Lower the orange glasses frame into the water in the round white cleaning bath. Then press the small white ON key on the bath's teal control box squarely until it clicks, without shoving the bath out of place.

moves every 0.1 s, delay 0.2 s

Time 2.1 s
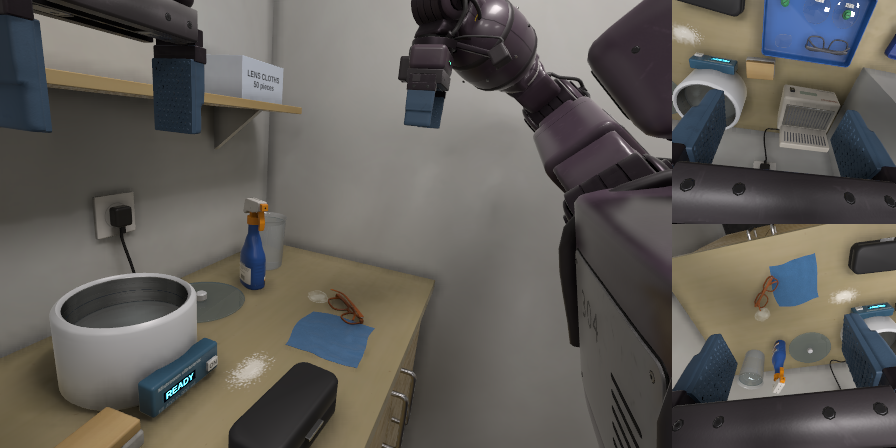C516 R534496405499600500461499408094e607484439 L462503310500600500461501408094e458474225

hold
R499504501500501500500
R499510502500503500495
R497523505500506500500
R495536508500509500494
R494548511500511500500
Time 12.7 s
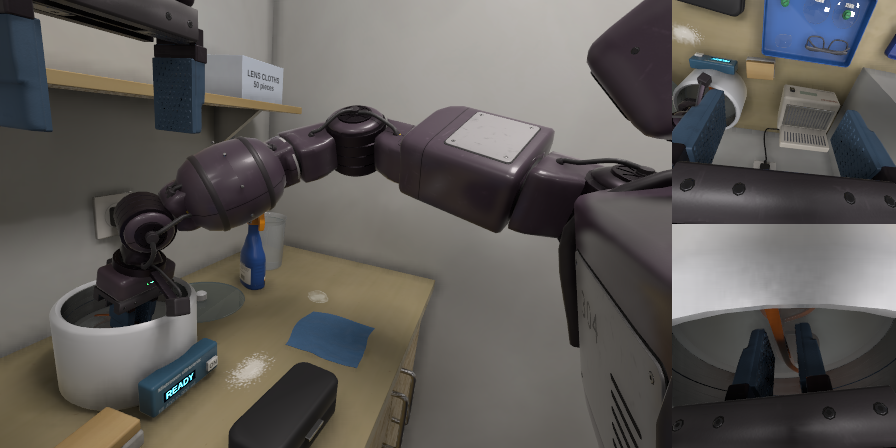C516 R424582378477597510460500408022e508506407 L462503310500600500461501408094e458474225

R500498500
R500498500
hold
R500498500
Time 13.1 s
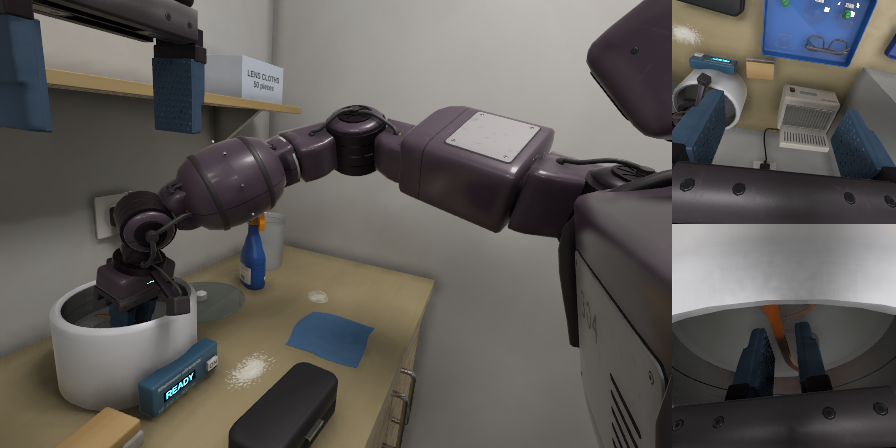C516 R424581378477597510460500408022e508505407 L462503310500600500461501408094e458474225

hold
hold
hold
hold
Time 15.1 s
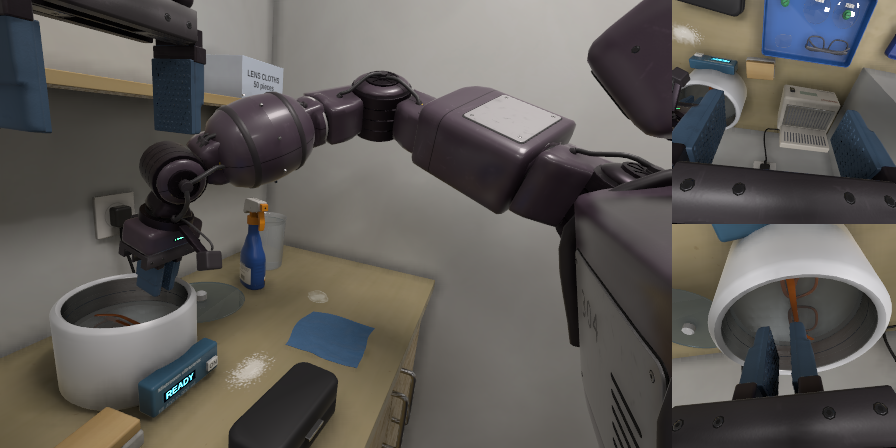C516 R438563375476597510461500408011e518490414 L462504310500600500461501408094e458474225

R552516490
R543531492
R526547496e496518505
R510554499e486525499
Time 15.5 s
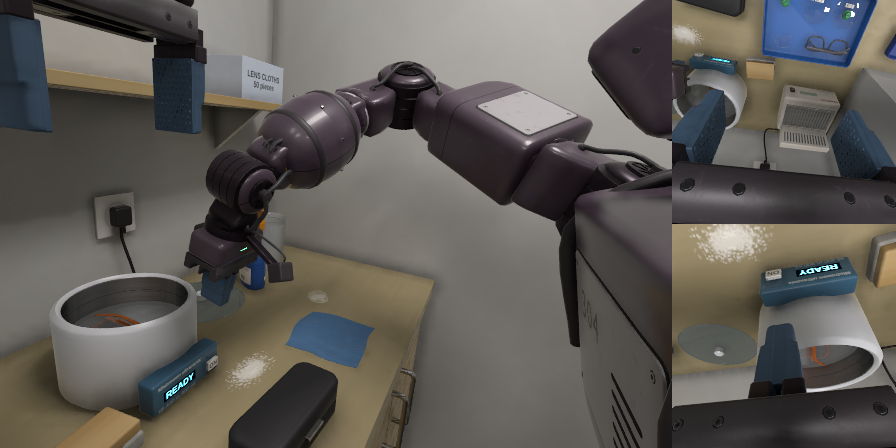C516 R461565371477597510461500408000e528485422 L462503310500600500461501408094e458474225

R500553501e483529497
R497546502e485529497
R496533502e489521497
R496521502
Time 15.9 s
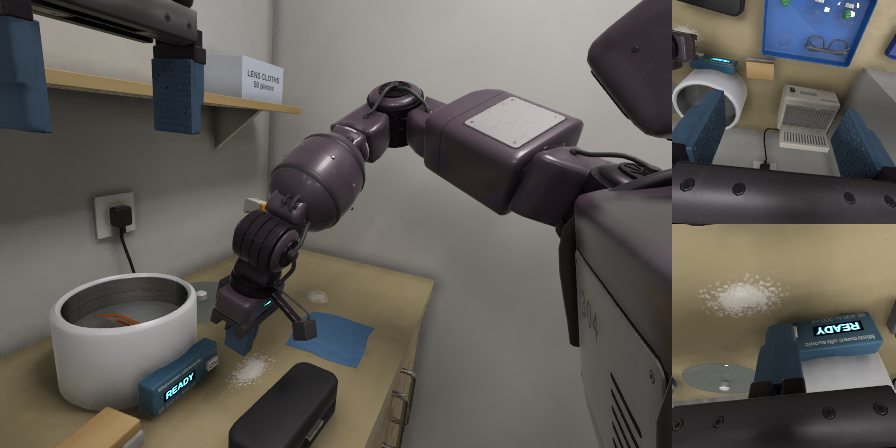C516 R467586371478597510461500408000e524495423 L462504310500600500461501408094e458474225

R498509501
R500503500
R500500500
hold
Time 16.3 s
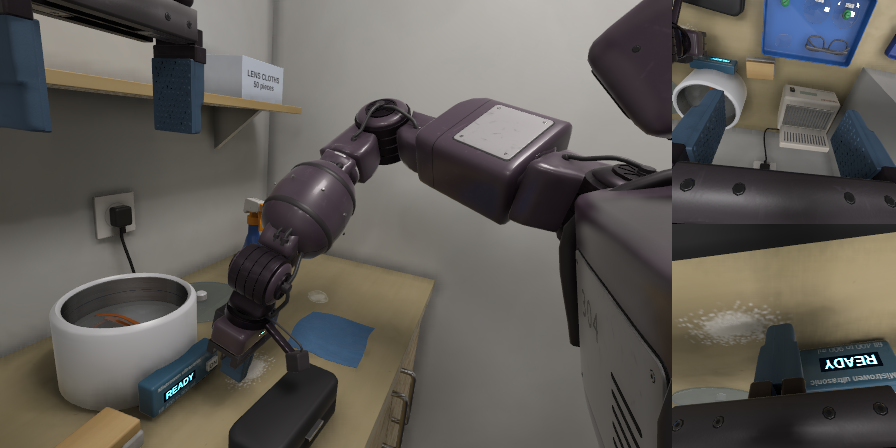C516 R466596371478597510461500408000e521501422 L462503310500600500461501408094e458474225

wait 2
R499499501
R497500502
R495500502
R495501502
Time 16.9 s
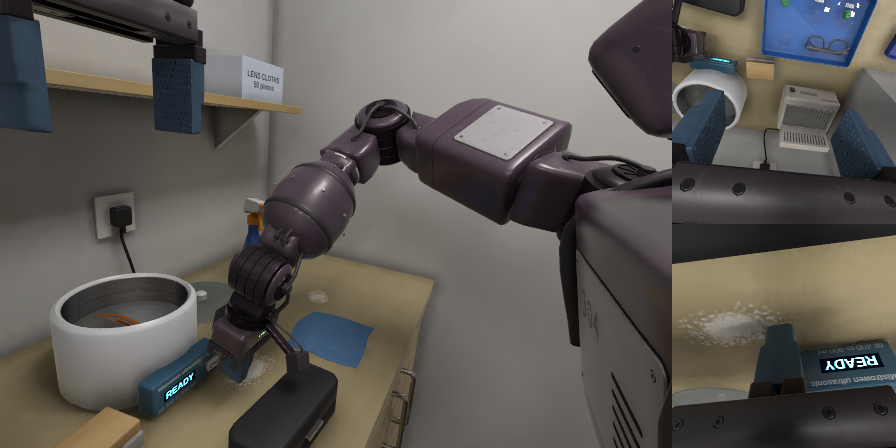C516 R465596371477597510461500408000e521501422 L462503310500600500461501408094e458474225

R495500503
R495500503
R494500503
R494500502
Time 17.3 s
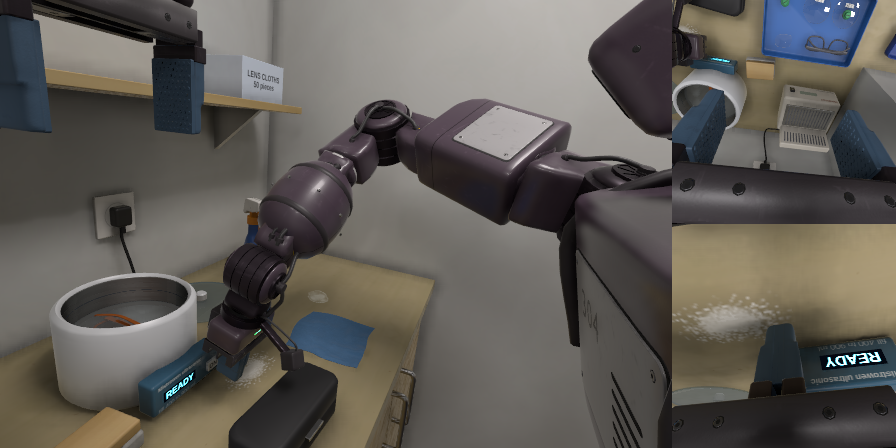C516 R463596372478597510461500408000e521502422 L462503310500600500461501408094e458474225

R496500502
R497500502
hold
R498500501
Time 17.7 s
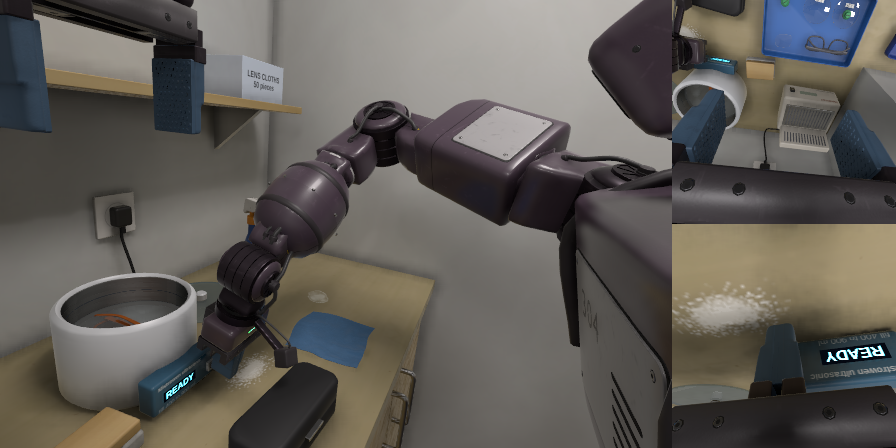C516 R461596373477597510461500408000e520502421 L462503310500600500461501408094e458474225

R498500500
R498500500
R498500501
R498500502
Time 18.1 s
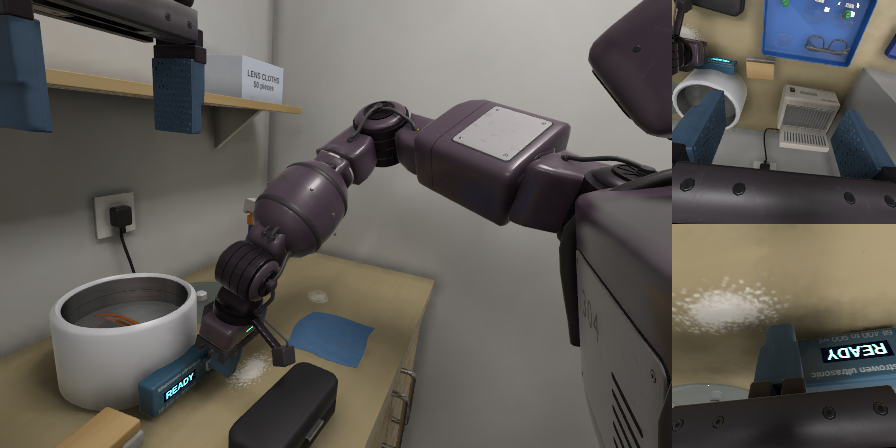C516 R460596374477597510460500408000e520502421 L462503310500600500461501408094e458474225

R500500500
hold
hold
hold
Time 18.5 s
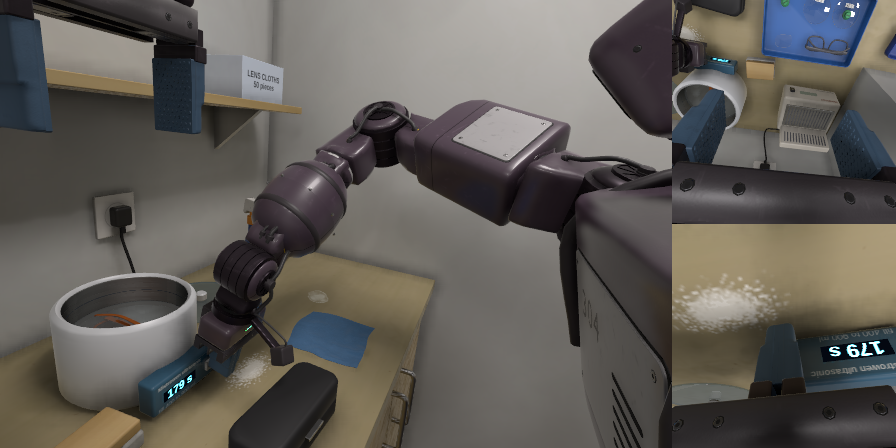C516 R460596374478597510461500408000e520502421 L462503310500600500461501408094e458474225

hold
hold
R504500498
R508500496
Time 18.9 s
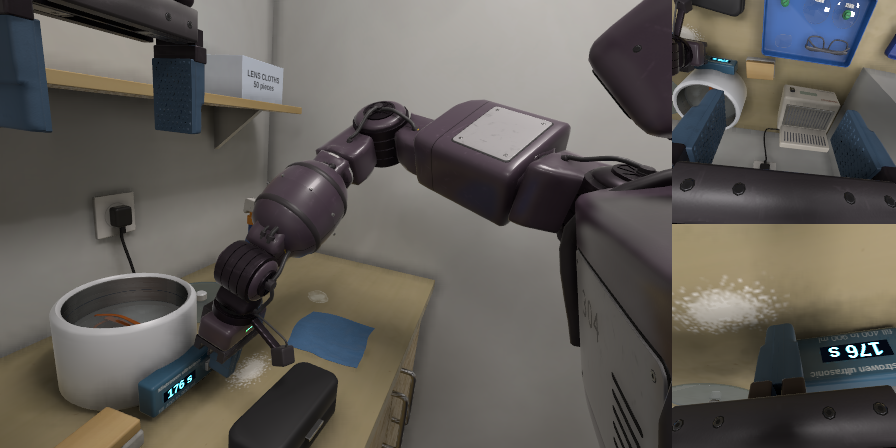C516 R460596374477597510461500408000e520502421 L462503310500600500461501408094e458474225

R510500496
R509500496
R506500497
hold
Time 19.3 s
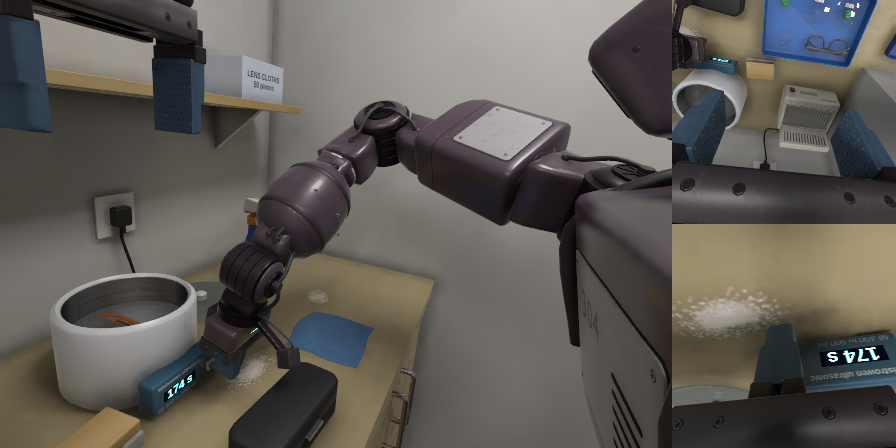C516 R463596373477597510461500408000e521502422 L462503310500600500461501408094e458474225

hold
hold
R504496499499500499510
R509491496499500498532
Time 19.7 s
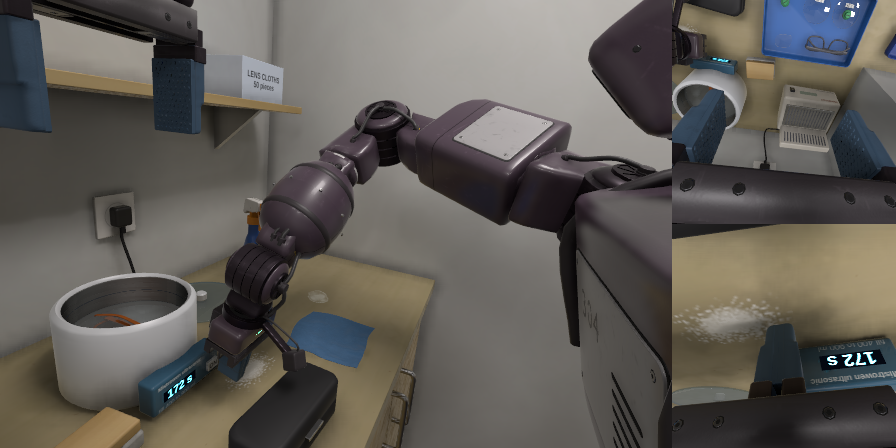C516 R464596372477597510461500408000e521502422 L462503310500600500461501408094e458474225

R515480493499500497500
R519470491498500496540
R519459491498500495540
R517453492498500494540e516470502
